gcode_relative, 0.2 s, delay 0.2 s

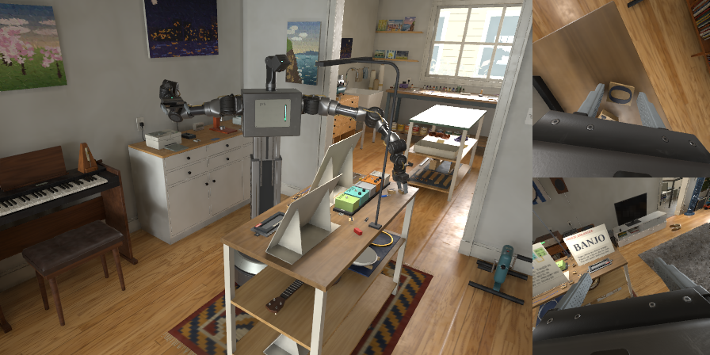R 282 -541 494, 87 36 -35, 39 -92 3, 110. L 404 759 26, -2 31 -95, 100 7 0, 58. Base. Camera 2225 -359 893, -92 14 -38, 15 99 1

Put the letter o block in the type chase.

T2 G91 G1 X-0.3 Y-0.9 Z0.0 A0.0 B0.0 C0.0 S33.0
